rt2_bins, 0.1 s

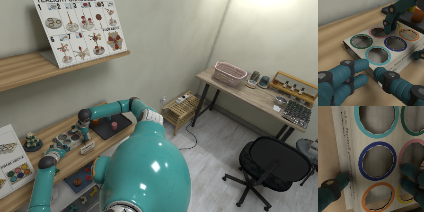R 438 -345 828, 26 -16 -95, 83 -47 31, 68, tips 0 -38 145, 12 47 147, -12 48 147. L 482 -223 856, 25 -82 -51, -96 -29 0, 6, tips 0 12 145, 12 -11 147, -12 -11 147. Base. Camera -23 463 1807, 2 -80 -60, -97 -16 17

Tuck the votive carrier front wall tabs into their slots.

0 128 128 129 128 128 128 149 128 132 127 128 126 128 128 125 128 128 128 128 128 128 128 242 128 128 128 128 128 128 128 128 128 128 128 128
